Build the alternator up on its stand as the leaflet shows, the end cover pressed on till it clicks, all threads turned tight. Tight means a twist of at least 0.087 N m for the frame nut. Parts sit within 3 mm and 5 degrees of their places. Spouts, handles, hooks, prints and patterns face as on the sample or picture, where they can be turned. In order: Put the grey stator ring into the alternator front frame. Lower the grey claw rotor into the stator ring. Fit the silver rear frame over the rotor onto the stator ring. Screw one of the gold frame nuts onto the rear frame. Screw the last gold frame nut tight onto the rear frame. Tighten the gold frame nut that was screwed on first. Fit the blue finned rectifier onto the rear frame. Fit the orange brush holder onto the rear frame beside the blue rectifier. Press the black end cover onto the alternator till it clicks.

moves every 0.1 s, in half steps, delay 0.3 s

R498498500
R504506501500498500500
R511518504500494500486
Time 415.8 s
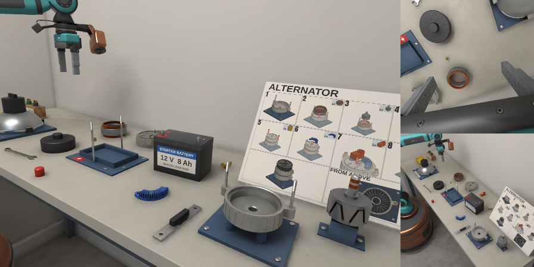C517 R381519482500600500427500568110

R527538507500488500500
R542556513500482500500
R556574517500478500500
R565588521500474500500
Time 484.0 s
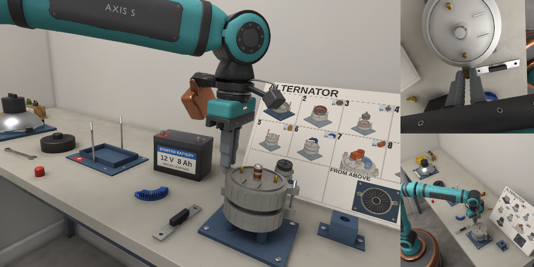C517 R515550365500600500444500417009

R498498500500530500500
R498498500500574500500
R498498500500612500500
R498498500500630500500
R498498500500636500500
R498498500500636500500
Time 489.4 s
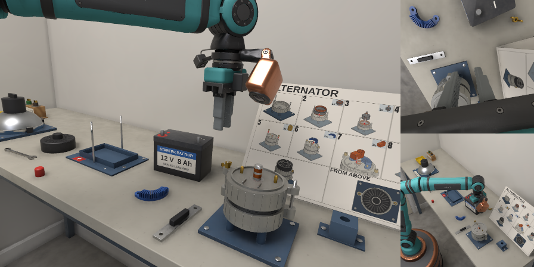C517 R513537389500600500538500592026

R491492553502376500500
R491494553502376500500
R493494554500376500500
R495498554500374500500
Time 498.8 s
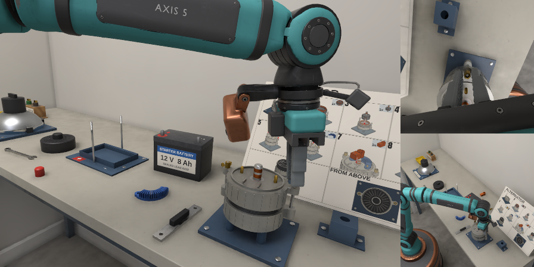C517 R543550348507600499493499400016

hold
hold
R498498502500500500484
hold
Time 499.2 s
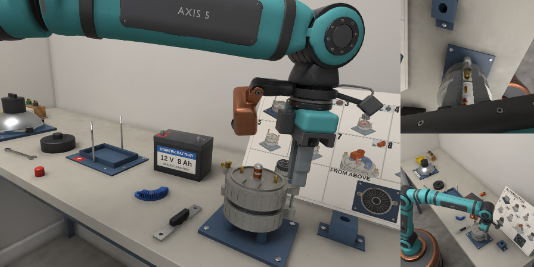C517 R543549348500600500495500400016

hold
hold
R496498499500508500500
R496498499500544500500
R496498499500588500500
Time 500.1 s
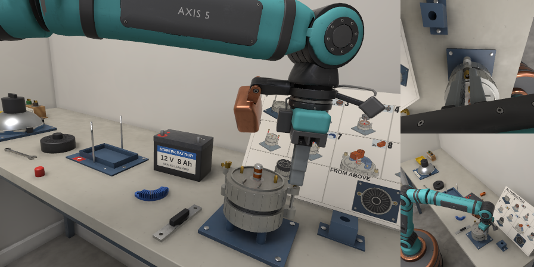C517 R543549348500600500454500411009

R498498502500632498500
R498498500500632498500
R498498500500632498500
R498498500500632498500
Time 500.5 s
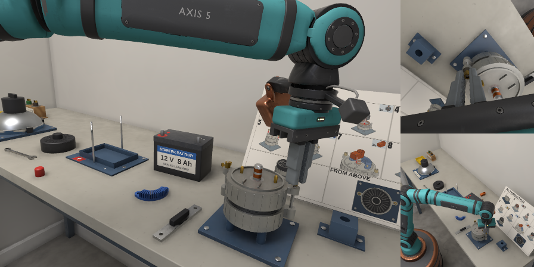C517 R543549348500600500404499471009

R498498500500632498500
R498498502500632498500
R498498502500632498500
R498498502500632498500
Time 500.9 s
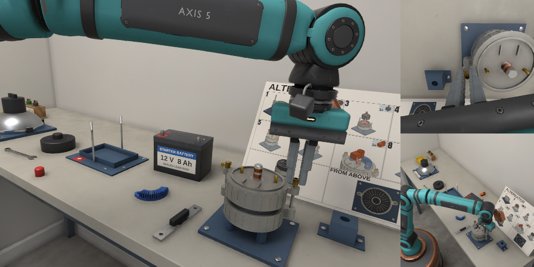C517 R543550348499600500413499549009

R498498500498632500500
R498498500498632500500
R498498500498632500500
R498498500498632500500
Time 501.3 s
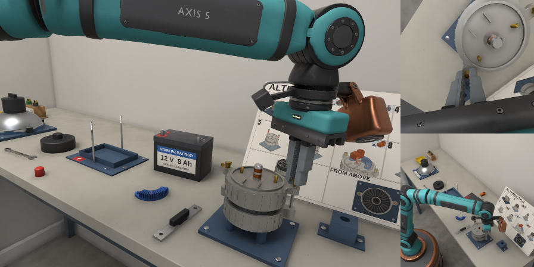C517 R543550348500600500475500597009

R498498500500632500500
R498498500500632500500
R498498500498632500500
R498498500498634500500
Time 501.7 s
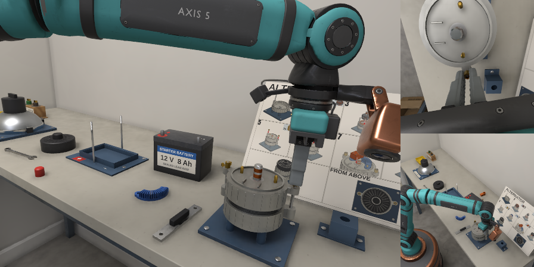C517 R543550348500600500552500585009

R498498500500634500500
R498498500500632500500
R498498500500632500500
R498498500500632500500
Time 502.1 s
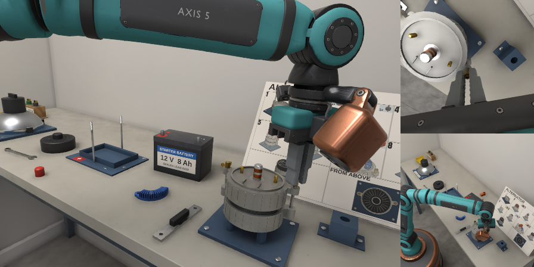C517 R543550348500600500598500521009

R498498500500632500500
R496498499500632500500
R496498499500632500500
R496498499500604500500
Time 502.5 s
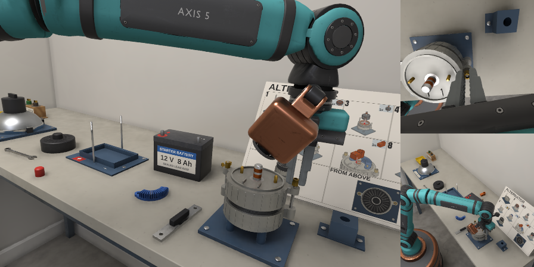C517 R543550348500600500583500445009

R498498500500562500500
hold
hold
hold
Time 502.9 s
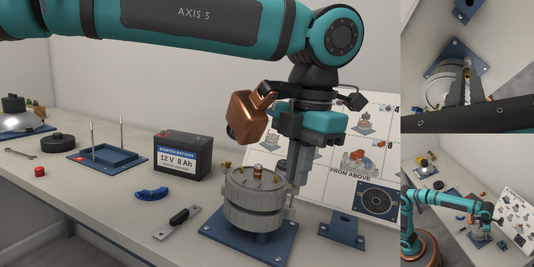C517 R543550348500600500533500406009

R498498500500500500510
R496498499500500500507
hold
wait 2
R498496502
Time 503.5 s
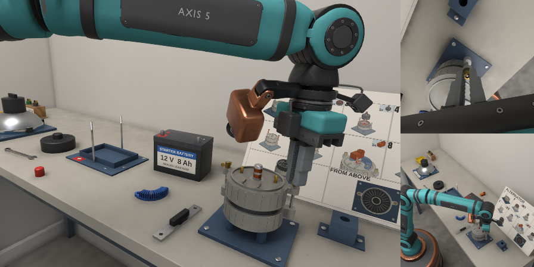C517 R543550348500600500530500405010

hold
R498496502500470500500
R498496500500426500500
R496496499500386500500
R496498499500370500500
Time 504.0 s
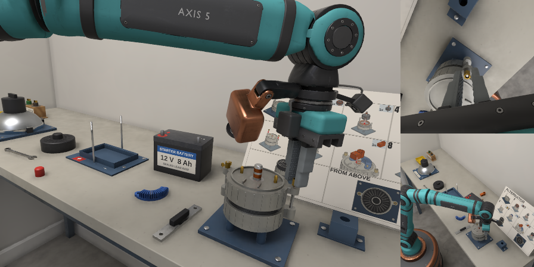C517 R543550348500600500531500405016

R496498499500364500500
R498498500500364500500
R498496500500362500500
R498496502500364498500
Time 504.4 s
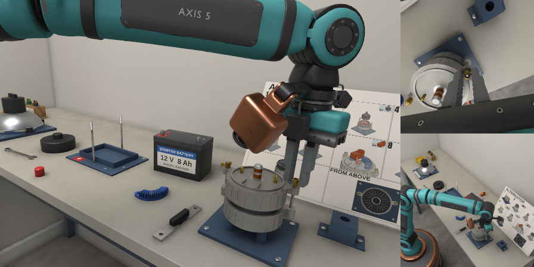C517 R543550348499600500582500443016

R496496501500364498500
R496496501500364498500
R498498500500362500500
R498498500500362500500
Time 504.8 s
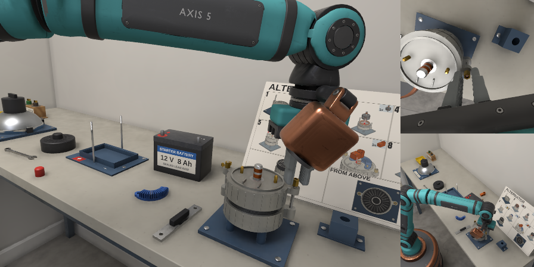C517 R543550348500600500597500523016

R498498500500364500500
R496496499500364498500
R496496499500364498500
R496496499500364498500
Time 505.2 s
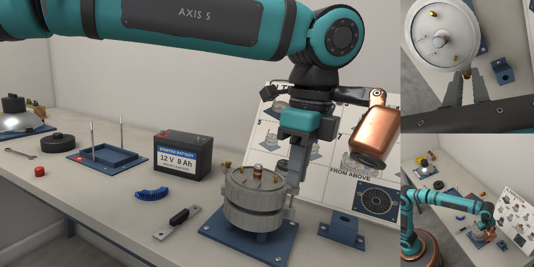C517 R543550348499600500549500587016

R498496500500364500500
R498496500500362500500
R498498500500362500500
R498498500502364500500
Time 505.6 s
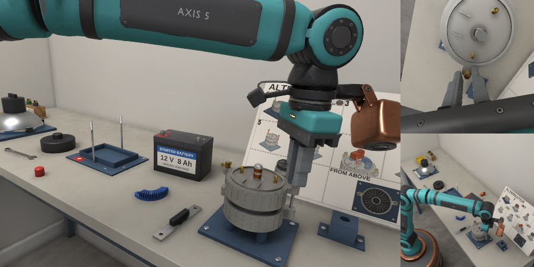C517 R543550348500600500469500595016

R496498499502364500500
R498496500500364500500
R498496502500364500500
R498496502500364500500
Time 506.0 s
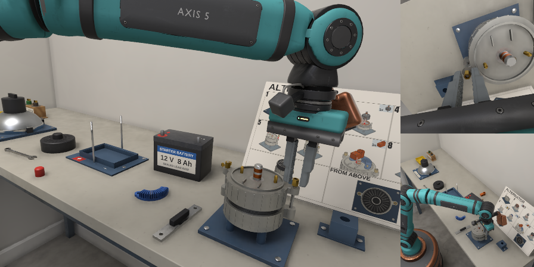C517 R543550348500600500409500541016

R498498500500364500500
R496498499500384500500
R496496499500426500500
hold
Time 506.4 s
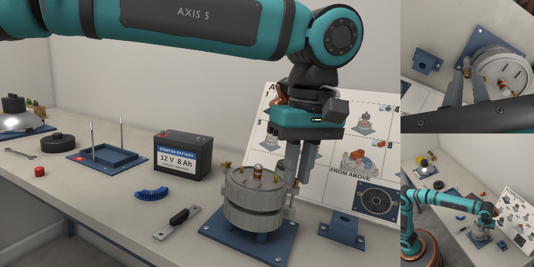C517 R543550348500600500408500460016

hold
hold
hold
R498498500500502500484
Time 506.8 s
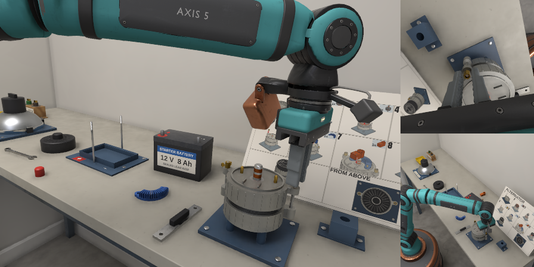C517 R543550348500600500433500426016

hold
R498498500500500500500
hold
hold
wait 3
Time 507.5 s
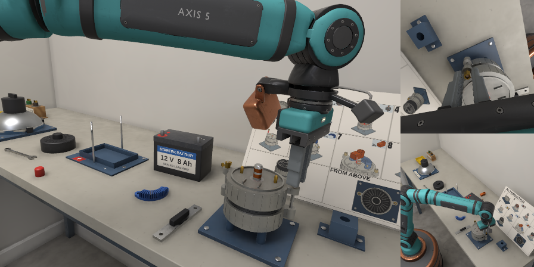C517 R543550348500600500433500426016

R496496501500522500500
R496496501500564500500
R496496501500606500500
R496496501500628500500
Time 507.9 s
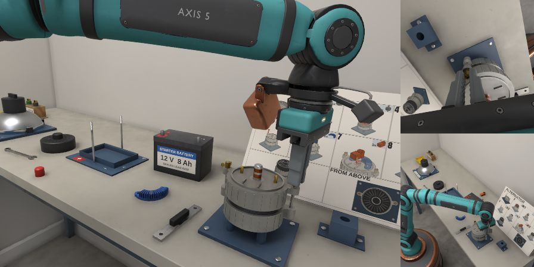C517 R543550348500600500433500426009

R498496502500636500500
R498496502500636500500
R498496502500636500500
R498496502500636498500
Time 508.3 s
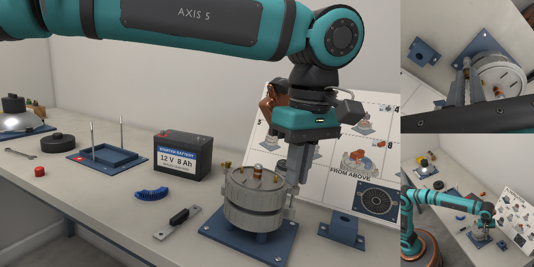C517 R543550348500600500402500478009

R498496500500638498500
R498496500500638498500
R498496500500638498500
R498496502500636500500
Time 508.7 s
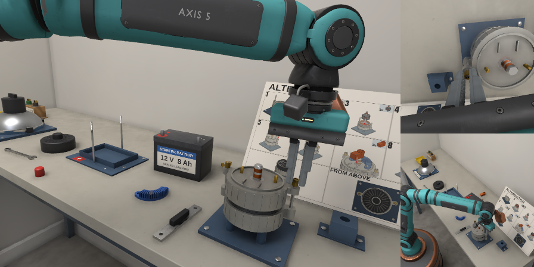C517 R543550348500600500418500557009

R498496502500636500500
R498496502498636500500
R498496500498636500500
R498496500498636500500
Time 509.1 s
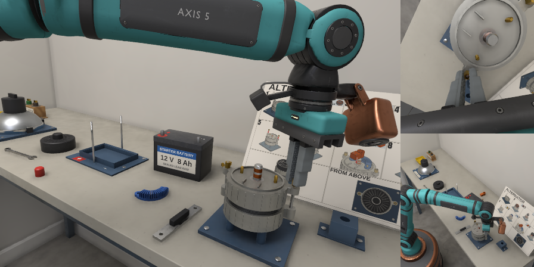C517 R543550348500600500487500599009

R498496500500638500500
R498496500500638500500
R498496500500638500500
R498496500500636500500
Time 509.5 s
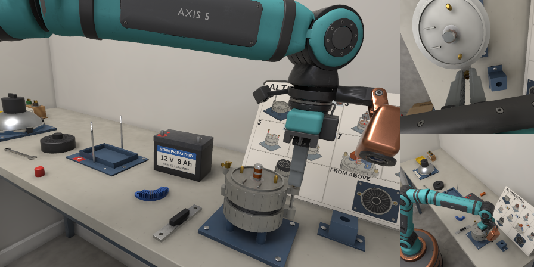C517 R543550348500600500564500577009

R498496500500636500500
R498496500500636500500
R496496499500636500500
R496496499500636500500
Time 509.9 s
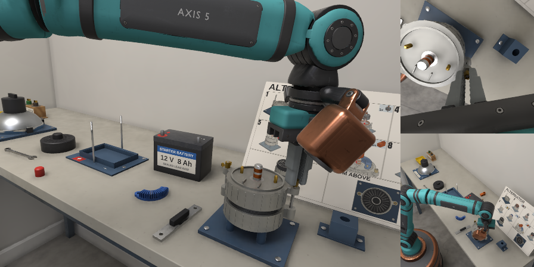C517 R543550348500600500600500504009

R496496499500636500500
R496496499500624500500
R496496499500582500500
hold
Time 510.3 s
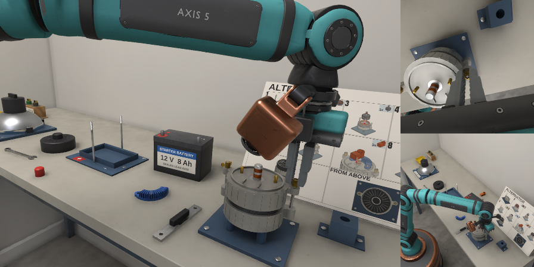C517 R543550348500600500570500429009

R496496499500510500500
hold
hold
R496496499500500500510
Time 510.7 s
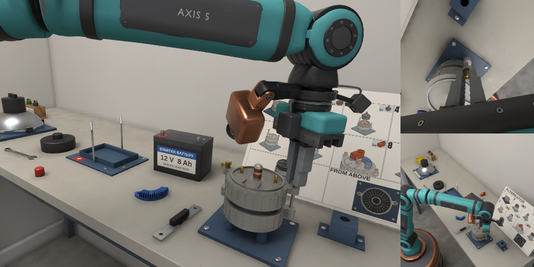C517 R543550348500600500531500405009

R496496499500500500507
hold
R498498502
R498498502500486500500
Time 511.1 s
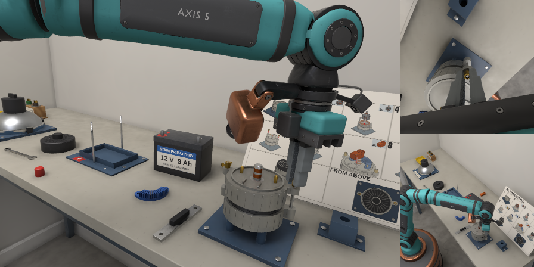C517 R543550348500600500530500405019

R498498502500444500500
R498496500500402500500
R498496500500374500500
R498496500500364500500
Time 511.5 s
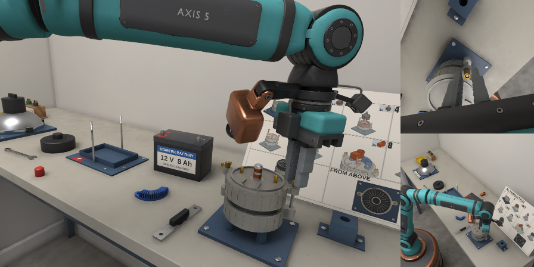C517 R543550348500600500535500406016

R496498499500362500500
R496498499500364500500
R496498499500364500500
R498496502500364500500
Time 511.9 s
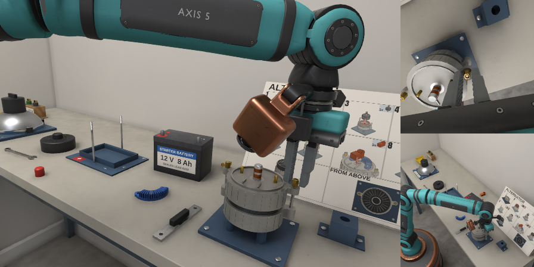C517 R543550348500600500589500454016

R498496502500362498500
R498498500500364498500
R496498499500364498500
R496498499500364498500
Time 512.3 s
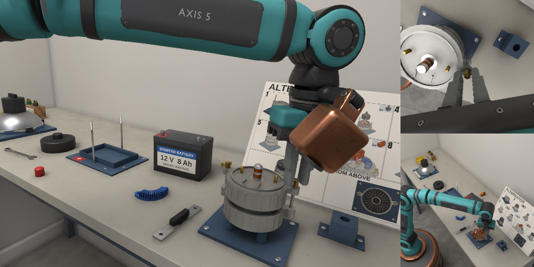C517 R543550348499600500594501535016

R498496500500362498500
R498496500500362500500
R498496500500364500500
R496498501500364500500
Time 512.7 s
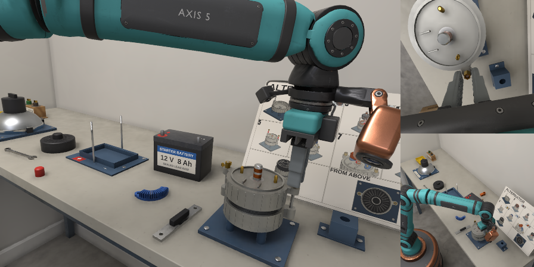C517 R543550348500600500538500593016

R496496499500364498500
R496496499500364498500
R498496500500364500500
R498498500500364500500
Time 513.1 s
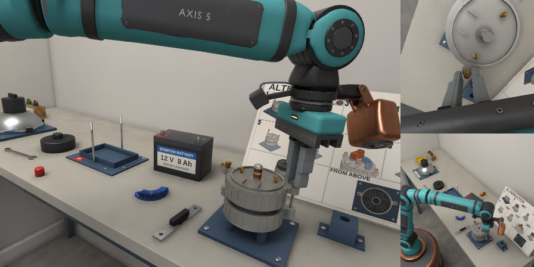C517 R543550348500600500457500590016

R498498500500362500500
R498496500502362500500
R496496501500364500500
R498496502500364500500
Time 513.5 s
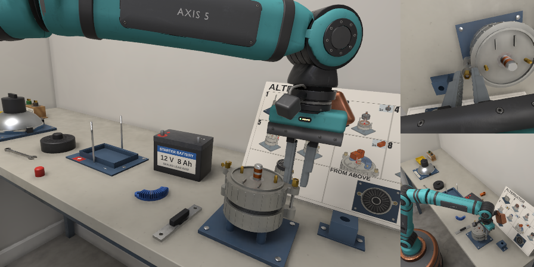C517 R543550348500600500404500529016

R496498499500372500500
R498496500500408502500
hold
R498498500500486500500
